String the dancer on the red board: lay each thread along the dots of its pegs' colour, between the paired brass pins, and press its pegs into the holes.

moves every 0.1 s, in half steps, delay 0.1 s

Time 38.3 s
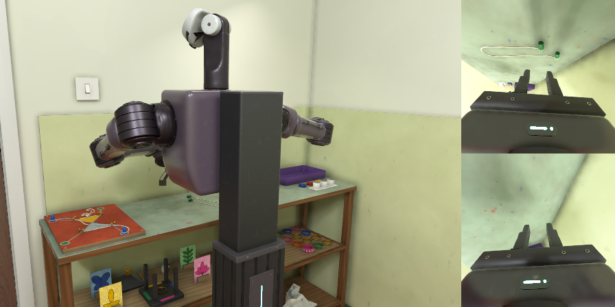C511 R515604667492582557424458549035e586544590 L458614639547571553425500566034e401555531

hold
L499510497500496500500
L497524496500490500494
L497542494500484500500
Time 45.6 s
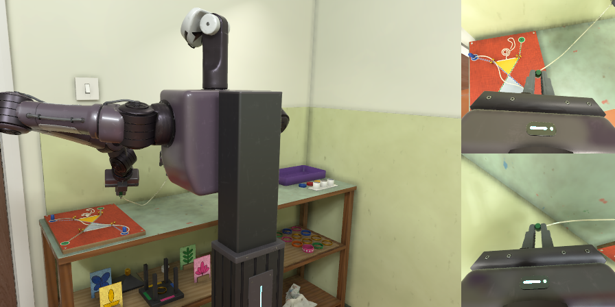C511 R431600642484587547474543413012e505584579 L399600564474572564594504534012e367521467

R453496469519404470500e494490510 L475502447497494496500
R452502467520406468500e495488513 L477506451496494495500
R452506467525406468500e498484520 L478506449494492494500
R454506468525410471500e501476530 L478506449494492494500
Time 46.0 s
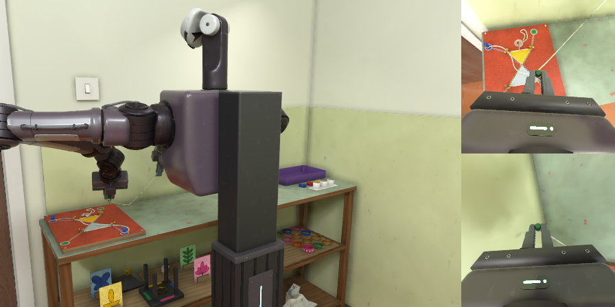C511 R419599635472586543547551428012e503582580 L393600552473574562593503537012e372526446

R468504475521434479500e503476531 L484504463496492495500
R479502484514456487500 L490502476497496496500
R485502490510466490500 L492502482497496498500
R485500490509470491500 L492502482497496498500e512510482
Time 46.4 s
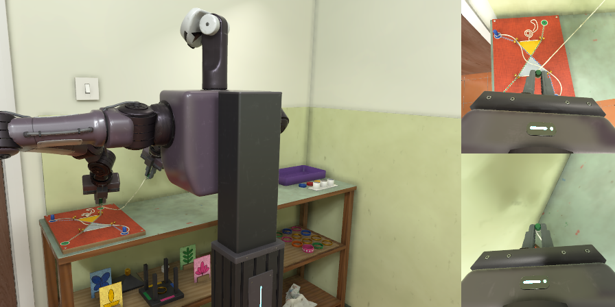C511 R411601629465585539583548471012e503578586 L389601543473577558591500542012e377529434

R486500488509470491500 L494502483497496498500e516522479
R484500484512466491500 L493500480497498496500
R466502474520446488500 L485502464496496495500e545562456
R450504463528426483500 L481506448495492493500e566578447
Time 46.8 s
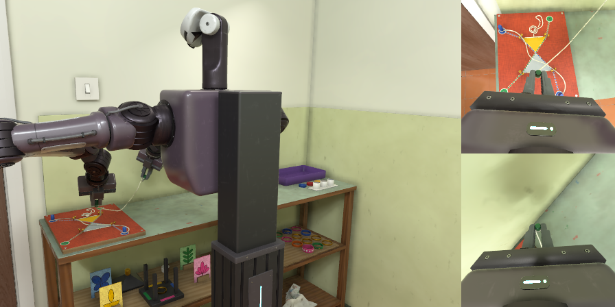C511 R407601627462585537590542496012e504575589 L387602540473579556590500544012e382534429

R439504457532420484500 L477506439493492492500e567558450
R434504454533422486500 L471506436492494493500e557520459
R432504453533426491500 L471506433492496493500e554502461
R430504452532430495500 L471506436491498495500e552508465
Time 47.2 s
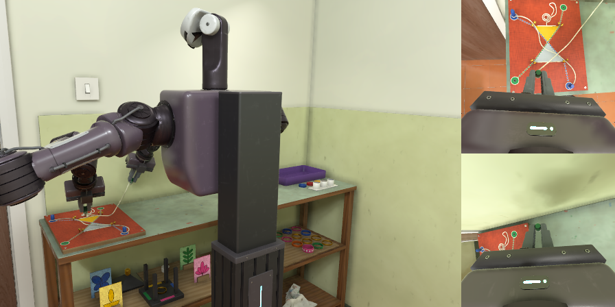C511 R394603618453582532580525555012e501566595 L381603527475583551588497548012e397546417

R439504457530440496500 L475504442492498498500e543510476
R450500463526450498500 L481502453493500501500
R464500473519464499500 L487502465492502502500
R479500484512478500500 L491502479492502502500
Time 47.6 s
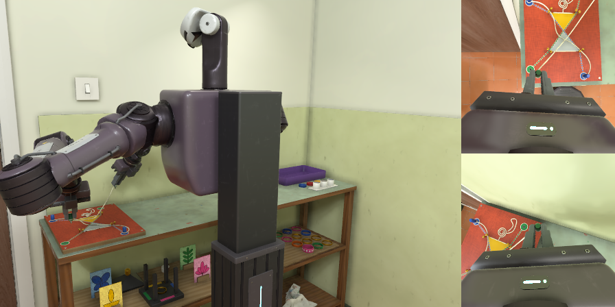C511 R380604609443578526546505588012e496560596 L375604515477586546587497549012e408548410

R491498491506490501500 L496500491
hold
hold
hold
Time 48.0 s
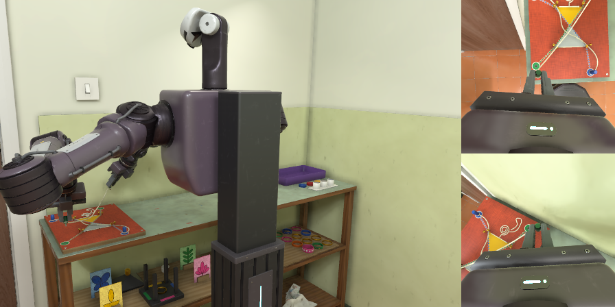C511 R376605607440576524537500593012e495558596 L374605512477587543588500548012e408547410

hold
hold
hold
R504498500 L504498500
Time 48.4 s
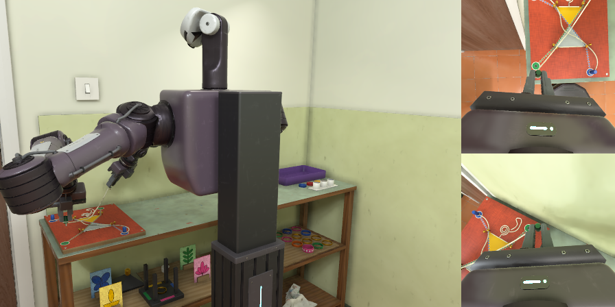C511 R376604607440576524537500593012e495558596 L374605512477587543588500548012e408547410

hold
hold
hold
hold
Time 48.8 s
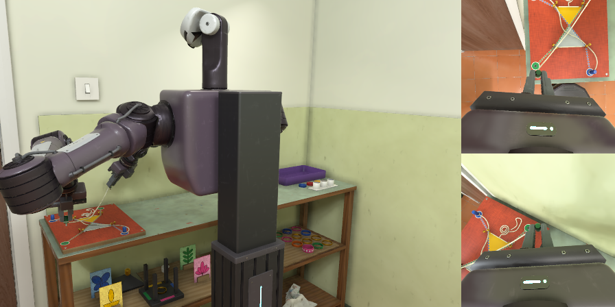C511 R377604607440576524537500593012e495558596 L374605512477587543588500548012e408547410

hold
hold
hold
hold
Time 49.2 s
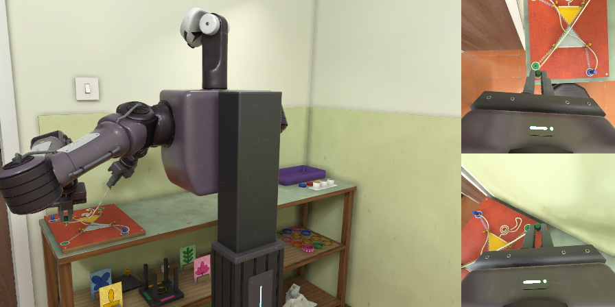C511 R377605607440576524537500593012e495558596 L374605512477587543588500548012e408547410

hold
hold
hold
hold
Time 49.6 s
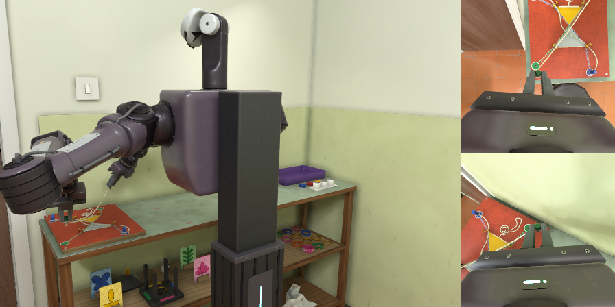C511 R377604607440576524537500593012e495558596 L374605512477587543588500548012e408547410

hold
hold
hold
hold
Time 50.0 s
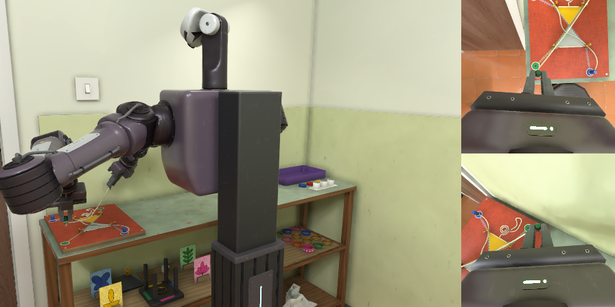C511 R377604607440576524537500593012e495558596 L374605512477587543588500548012e408547410

hold
hold
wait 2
R502502501 L503502499
R502508501 L503508499
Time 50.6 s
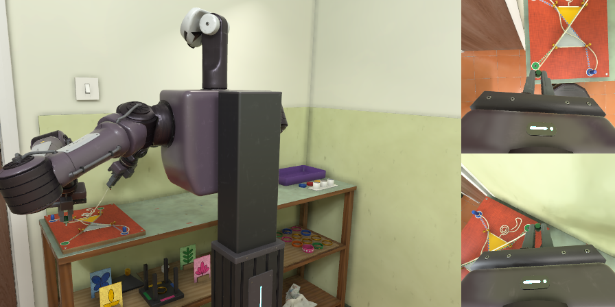C511 R377604607440576524537500593012e495558596 L374605512477587543588500548012e408547410

R503516502 L502514497
R503522502 L502520497502500501500e511508497
R503528502 L505526496505500503500e526512494
R503530502501500503500 L504530497509500505500e539514487
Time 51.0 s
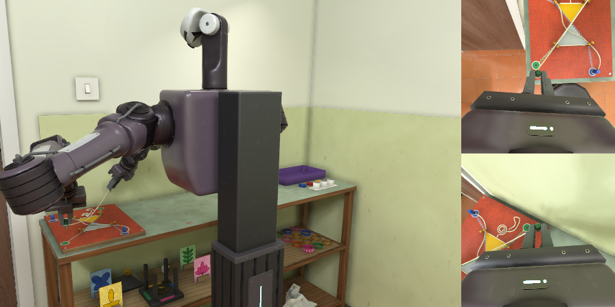C511 R377608607440577524537500593012e495559596 L374608512476587543588500548012e410548409

R503532502502500505500 L504534497516500509500e559506480
R504536500502500508500 L505534498521500512500e568496476
R505534498504500509500 L505532496523500513500e562488479
R504530497504500509500 L502528497522500514500e545484484
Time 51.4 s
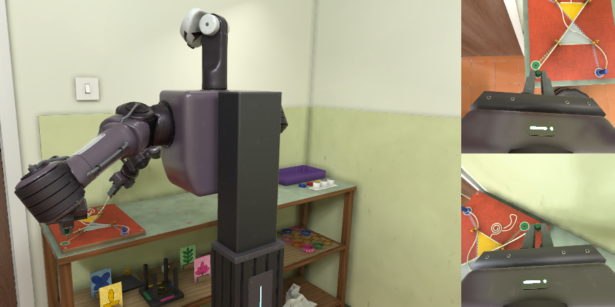C511 R377616608438574525537500593012e498563596 L374616511472581552588499548012e422549405

R498520495 L495522497517500511500e520488493
R491512491501500503500 L489512499510500506500e497492498
R478504486 L481504501505500503500e471486502
R467500482 L474500506e450482507
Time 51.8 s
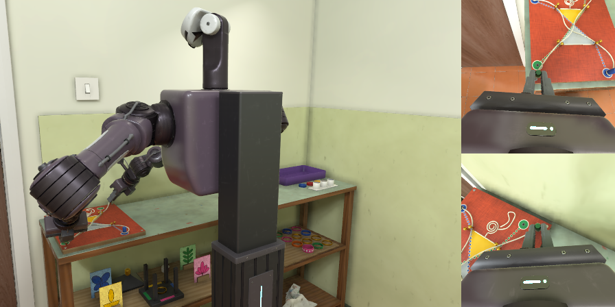C511 R376621607435571526537500593012e499565595 L373621511466571562588500548012e428546403

R465496481 L476496514e441480511
R472496480 L481496522e448494515
R483494481 L494496527e457502515
R494496485 L505494532e454498518
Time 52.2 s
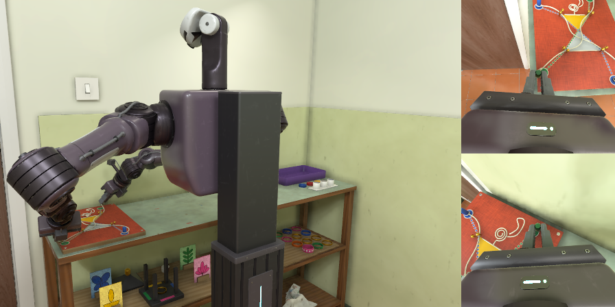C511 R368621603435571526537500593012e491564590 L367621514466571562588500548012e417543405

R498496492 L508494527e456488514
R497498498 L506498517e464486512
L505500507
hold
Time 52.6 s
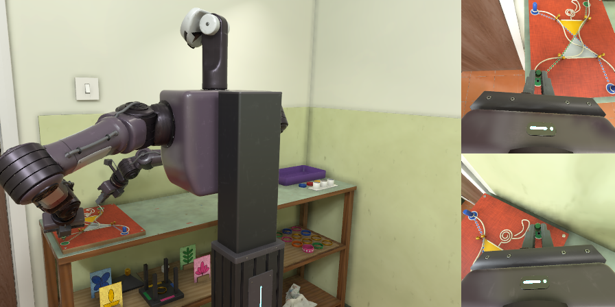C511 R366621601435571526537500593012e489563589 L368621519466571562588500548012e409541408

L503496499
hold
hold
R505498498 L504498497
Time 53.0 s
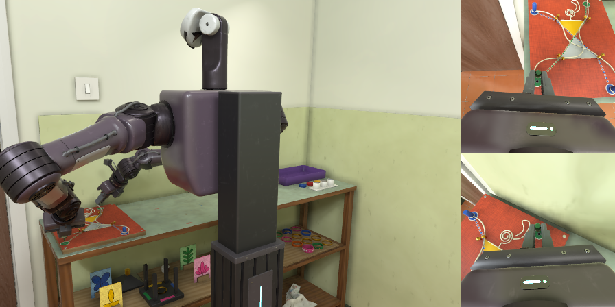C511 R366621601435571526537500593012e489563589 L368621520466571562588500548012e409541408

R508498498 L506498494e493488501
R513500498 L509500489e493482501
R514502496 L511502488e496484500
R511504497 L507504492e489486503
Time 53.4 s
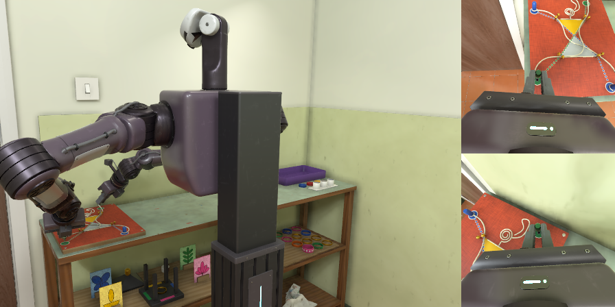C511 R367621601435571526537500593012e491564589 L369621518466571562588500548012e408539408

R506506497 L503508495e482488508
R503510499 L502512497e478490511
R501514498 L503514499e474492513
R503516499 L503518499e472492514
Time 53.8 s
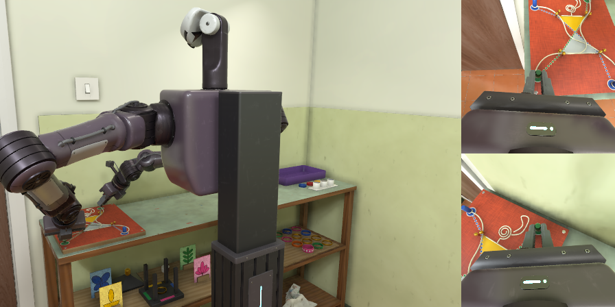C511 R368623600435571526537500593012e491565589 L369623517466570562588500548012e406536408

R504520497 L503520499e471492516
R504522497 L503522499e470492517
R504520497 L503518499e476494514
R504516497499498497500 Le480496512
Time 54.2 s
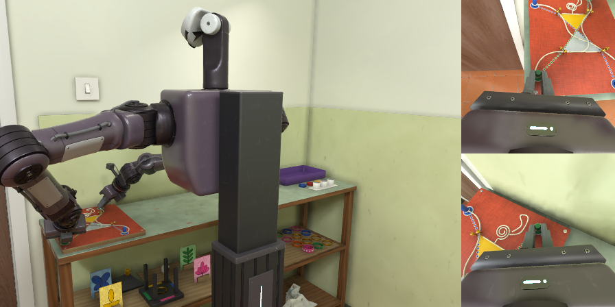C511 R368625600434570527537500593012e491565589 L369625517465569563587500549012e402534411

hold
hold
R504508497 L504510497
R504502497497500496516 L504502497495500497516e495492502
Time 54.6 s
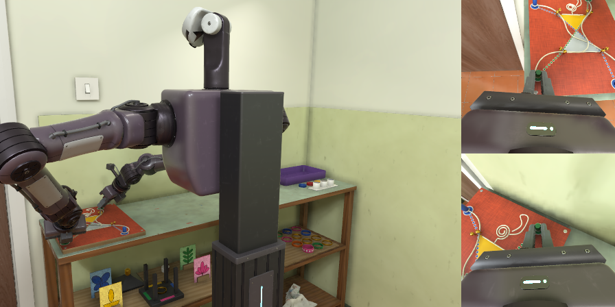C511 R368625600433569527537500593012e491565588 L369625517464569563587500549012e400533411

L504500497
R505500498
hold
R503498499
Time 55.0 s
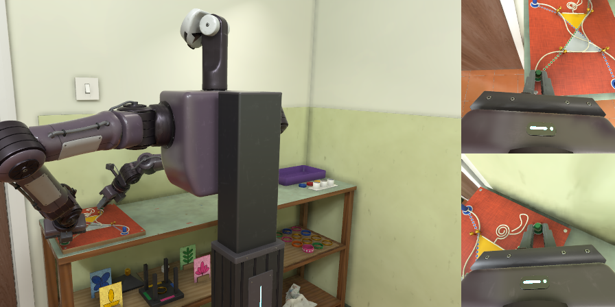C511 R368625600434571526537500593026e491566589 L369625517465570562587500549012e400532411

hold
R503496499 L503496499
R506488497 L504488497
R511478497500500500503 L506478494500500500503e508486493
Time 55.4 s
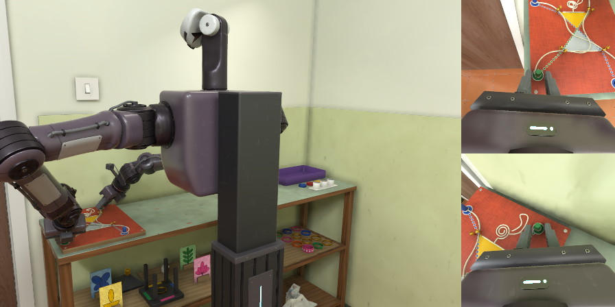C511 R368625600434571526537500593028e491566589 L369625517465571562587500549028e400532411

R519462495 L509462489498500499500e512472491
R527444492500500500514 L510446485495500497514e525468484
R539428487498500495500e509494512 L510430485488500493500e537476479
R546416482496500491518e516494516 L508418486483502490523e527486488
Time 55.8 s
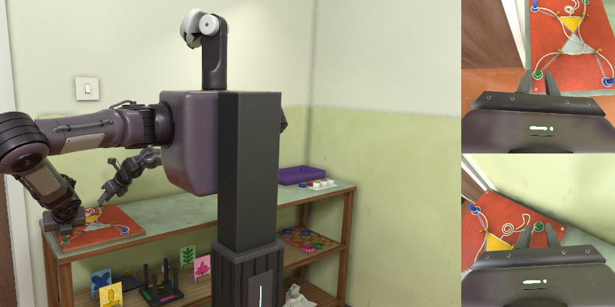C511 R372618599435571526537500593037e495565592 L370617515466572560587500549031e405527408

R552420481496500491500e509494512 L503420486477502487500e500496500
R548428483496500491505e500494504 L501430489477500487505
R537448486496500491500 L499448493481498489500
R524466490 L500466496486498492500
